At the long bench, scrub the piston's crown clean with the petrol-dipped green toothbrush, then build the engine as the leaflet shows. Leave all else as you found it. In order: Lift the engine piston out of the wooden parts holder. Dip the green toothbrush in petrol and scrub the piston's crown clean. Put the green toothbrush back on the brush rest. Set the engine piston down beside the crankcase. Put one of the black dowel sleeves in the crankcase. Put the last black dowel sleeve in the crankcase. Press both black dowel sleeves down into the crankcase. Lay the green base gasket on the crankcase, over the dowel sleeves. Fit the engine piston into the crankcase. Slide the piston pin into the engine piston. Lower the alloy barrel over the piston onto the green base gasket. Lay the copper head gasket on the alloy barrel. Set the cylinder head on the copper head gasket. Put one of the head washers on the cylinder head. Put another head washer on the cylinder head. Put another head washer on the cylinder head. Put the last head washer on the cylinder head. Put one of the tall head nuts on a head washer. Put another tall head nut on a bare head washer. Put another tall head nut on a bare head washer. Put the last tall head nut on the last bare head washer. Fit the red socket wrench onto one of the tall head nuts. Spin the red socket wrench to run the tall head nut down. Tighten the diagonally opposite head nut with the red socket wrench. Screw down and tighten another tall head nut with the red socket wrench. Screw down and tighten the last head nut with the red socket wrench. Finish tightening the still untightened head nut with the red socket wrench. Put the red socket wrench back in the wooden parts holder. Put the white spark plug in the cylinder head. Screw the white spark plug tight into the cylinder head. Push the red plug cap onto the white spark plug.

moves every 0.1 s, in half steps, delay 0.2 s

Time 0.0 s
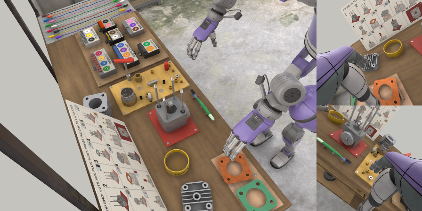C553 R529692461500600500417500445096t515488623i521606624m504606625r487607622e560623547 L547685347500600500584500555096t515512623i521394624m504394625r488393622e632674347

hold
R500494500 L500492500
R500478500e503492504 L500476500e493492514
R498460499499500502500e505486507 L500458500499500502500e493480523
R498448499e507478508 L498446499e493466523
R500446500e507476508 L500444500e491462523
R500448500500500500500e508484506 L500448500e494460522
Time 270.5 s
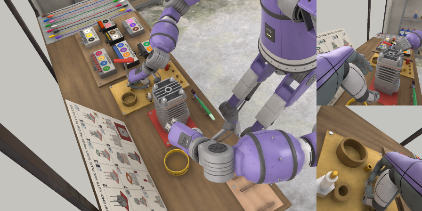C553 R455725442498599513400497505004t518532606i519560608m506544567r490541560e503661506 L506670352514578561591514462049t515485624i524422626m506421625r490459566e593638325

R497476497499498502500
R491466485500492500500
R484450472500486500500
R479434452500478500500
R477418434500472500500e467466471
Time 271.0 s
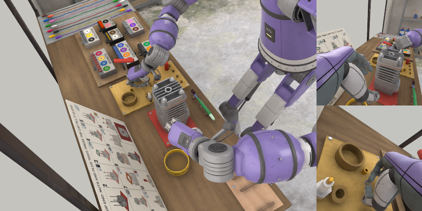C553 R453718440497599513400497501004t518532606i519560608m506544565r490542558e501658505 L506669352514578561591514462049t515485624i524422626m506421625r490459566e593638325

R486406425500468500500e465460464
R500402422500466500500e470464464
R519398423498464499500e474466463
R540404430501466498500e477470467
R561408436500466500500e481470468
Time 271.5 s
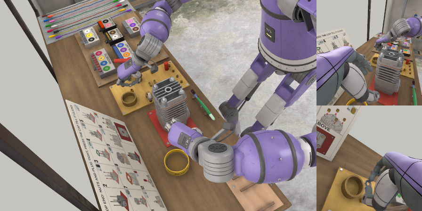C553 R450694422494599511404497473004t518532606i519560608m506544565r490542558e492649496 L506670352514578561591513462049t515485624i524422626m506421625r490459566e593638325

R579422450500466500500
R596432462498466499500
R608448475501468498500
R612460486501468498500
R606476494501472498500e498498490
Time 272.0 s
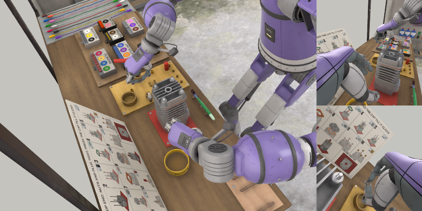C553 R471672407490599508417497444004t518532606i519560608m506544565r490542558e489644490 L506670352514578561591513462049t515485624i524422626m506421625r490459566e593638325

R589492500501476498500
R561504504501484498500
R533510503501490498500
R513506501
Rt499503499m500501499r500501499
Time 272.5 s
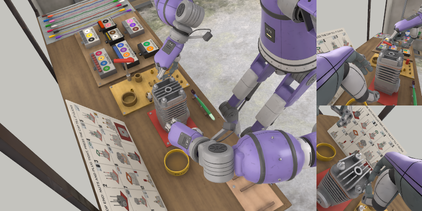C553 R494669407489599507431497427004t518532606i519560608m506544565r490542558e489645488 L506670352514578561591514462049t515485624i524422626m506421625r490459566e593638325

hold
hold
R498504499
R498508499
R498508499
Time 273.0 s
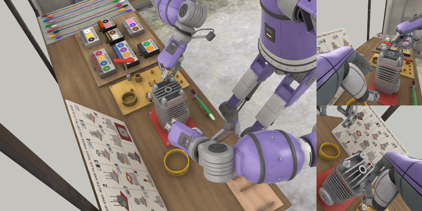C553 R494669406489599507432498427005t517532607i519560608m506545564r490542557e490645488 L506670352514578561591514462049t515485624i524422626m506421625r490459566e593638325

R500506500
R500504500
R500504500
R500506500
R500506500
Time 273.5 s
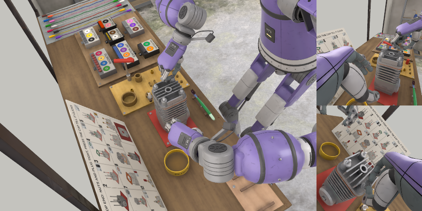C553 R494671406489599507432498427005t517532607i519560608m506545564r490542557e490646489 L506670352514578561591514462049t515485624i524422626m506421625r490459566e593638325

R500504500
hold
hold
hold
R500506500t500502499i500498499
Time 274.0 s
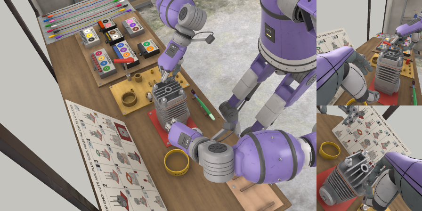C553 R494672406489599507432498427005t517532607i519560608m506545564r490542557e490646489 L506670352514578561591514462049t515485624i524422626m506421625r490459566e593638325

R500510500t501500500i500499500
R500504500t500499500i500501500
R500490500t500498500i500502500
R500472500t500497500i500503500
R500460500t499495500i499506500m500499505r500499504
R500460500m500500506r500499505
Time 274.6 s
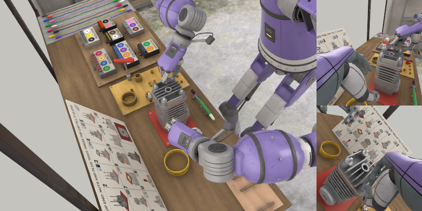C553 R494671406489599507432498427007t518531607i518561608m506545564r490542557e490645489 L506670352514578561591514462049t515485624i524422626m506421625r490459566e593638325

R500470500m500500506r500499505
R500484500m500500505r500499505
R500494500m500499504r500499504
Rt501501499
Rm500500502
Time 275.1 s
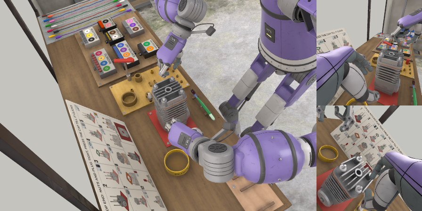C553 R494664406489599507432498427014t517526607i518567608m506544572r490541564e488643487 L506670352514578561591514462049t515485624i524422626m506421625r490459566e593638325

Rr500500501
Rt500497504i499504506
Rt500487514i497516515
Rt499473518i497530516
Rt500468512i499532508
Rt500475504
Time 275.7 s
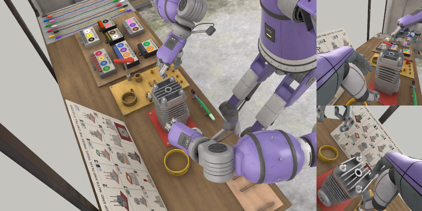C553 R494664406489599507432498427035t518514620i514584623m506543574r490540566e488643487 L506670352514578561591514462049t515485624i524422626m506421625r490459566e593638325

Rt498488499i501509499
Rt498495499
hold
R499500502t499505501i500498501
R492504514498498499500t500512501i500494501
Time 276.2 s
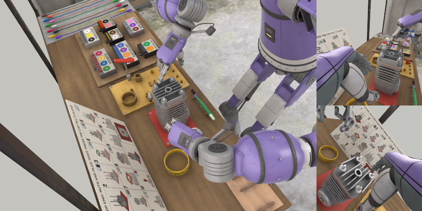C553 R494664406489599507432498427070t515489623i515604624m506544574r490540566e488643487 L506670352514578561591514462049t515485624i524422626m506421625r490459566e593638325

R484512533498496499500t500513501i500488501
R474518558498492499500t500511500i500487501e511494589
R463524578497490497500t500511500i500488500e521486621
R455534592495488496500t500512500i500489500e539480642
R452546601495486496500t500512500i500490500
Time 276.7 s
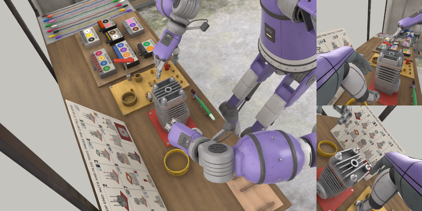C553 R489667418490599505436497423046t515505625i515589626m506544574r490540566e491642505 L506670352514578561591514462049t515485624i524422626m506421625r490459566e593638325

R452554599497486497500t500510500i500489500
R454562596497486497500t500509500i500488500
R455572594496486494500t500508500i500488500
R456578590496486494500t500509500i500494500
R459582583495486496500t500503500i500494500
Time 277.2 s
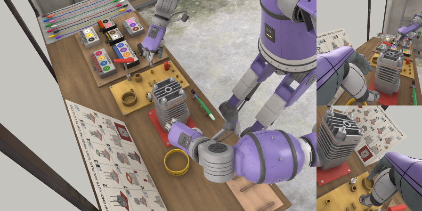C553 R476683444494600501447497416021t515521625i515571626m506543574r490540566e507632538 L506670352514578561591514462049t515485624i524422626m506421625r490459566e593638325

R462588577497486497500t500504500
R469586565496488498500t500503499i500495499m500500499
R474578552496490498500t500508498i501492498m500500497r500500497
R484560534498492499500t500501500i499500500m500500501r501500500
R491538516498494499500m500500501r500500501
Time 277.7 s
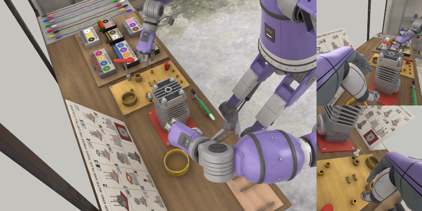C553 R467705463498600497456496410009t516529624i516563625m506543573r490540566e514629545 L506670352514578561591514462049t515485624i524422626m506421625r490459566e593638325

R498520506i499504501
Ri500501500
R500500500
hold
R500502500
R505510498502506501500
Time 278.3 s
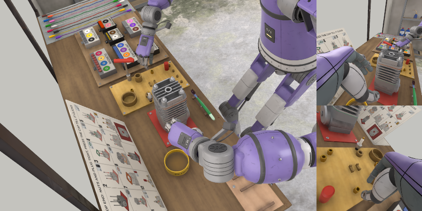C553 R466711465498600496459495409011t515528625i515565625m506543574r490540566e513630544 L506670352514578561591514462049t515485624i524422626m506421625r490459566e593638325

R510518496500512500500
R513528495500512500500
R510536496500508500500
R505534498500504500500
R500524500500502500500
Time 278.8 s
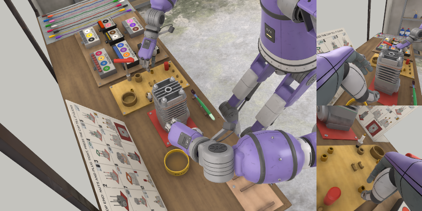C553 R468716464498600496452496412011t515528625i515565625m506543574r490540566e514633543 L506670352514578561591514462049t515485624i524422626m506421625r490459566e593638325

R500512500
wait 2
Rt500504500i500497500
Rt499506500i500495500
hold
Rt500505500i501495500
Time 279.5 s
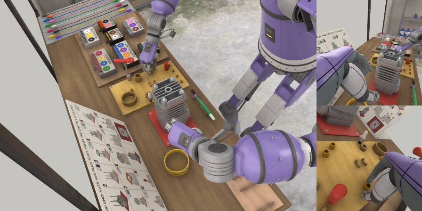C553 R469720464498600496451496413009t515530625i515564625m506543574r490540566e514635542 L506670352514578561591514462049t515485624i524422626m506421625r490459566e593638325

Rt500505500i500495500
Rt500503500i500496500
Rt501506498i501494498m500500499r500500499
R500502500t501513495i502488495m500500497r500500497
Rt502518493i503483493
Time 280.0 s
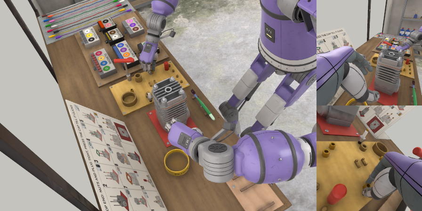C553 R469720464498600496451496413002t515534625i516559626m506543574r490540566e514635542 L506670352514578561591514462049t515485624i524422626m506421625r490459566e593638325

Ri503484494m500500497r500500497
R500498500i503483494m500500497r500500497
R500486500t502517494m500500497
R498470499m500500497r500500497
R499460497
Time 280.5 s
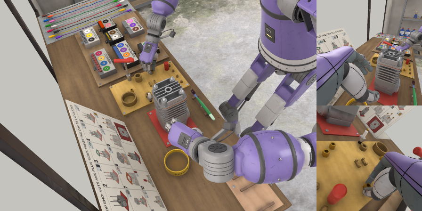C553 R469719464498600496451496413000t515536624i516558626m506544570r490540562e514635543 L506670352514578561591513462049t515485624i524422626m506421625r490459566e593638325

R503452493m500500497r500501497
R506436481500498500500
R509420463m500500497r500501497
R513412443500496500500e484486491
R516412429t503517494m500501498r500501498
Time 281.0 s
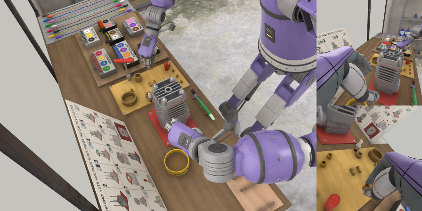C553 R469705461497600496452495412000t514536624i516558626m507544566r490541558e514629545 L506670352514578561591513462049t515485624i524422626m506421625r490459566e593638325

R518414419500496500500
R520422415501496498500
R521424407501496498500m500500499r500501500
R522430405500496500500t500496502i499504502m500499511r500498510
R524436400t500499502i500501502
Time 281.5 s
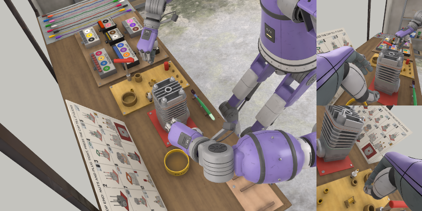C553 R474683441498600497455496411000t515542623i517552624m507545563r490542556e504633534 L506670352514578560591513462049t515485624i524422626m506421625r490459566e593638325

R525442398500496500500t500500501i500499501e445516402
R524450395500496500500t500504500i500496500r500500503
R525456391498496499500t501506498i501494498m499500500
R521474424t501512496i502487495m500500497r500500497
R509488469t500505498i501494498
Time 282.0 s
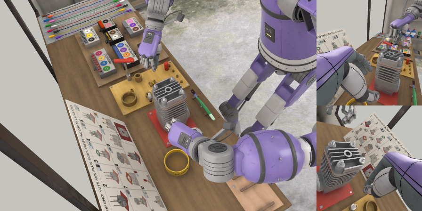C553 R481667413498600497458496409000t515541624i516553626m506544574r490540566e490638506 L506670352514578560591513462049t515485624i524422626m506421625r490459566e593638325

Rt500504499m500500497
Ri501495499m500500497r500500497
R497504507500498500500t501502499i501497499r500500498
R492510518500496500500t500495500i499505500m500500501r500500501
R486520540500492500500t500488500i498513500m500500504r500500504
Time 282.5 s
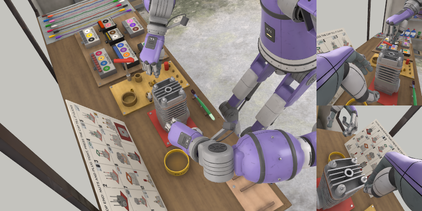C553 R482664406498600496459496409000t515541624i517552626m506544570r490540562e489638503 L506670352514578560591513462049t515485624i524422626m506421625r490459566e593638325

R478530563502486501500t500486500i498515500m500500505r500500505
R472544577503480499500m500500502
R469560585503478499500t500495500m500500501
R469574585503478499500
R472582579503478499500i500501500
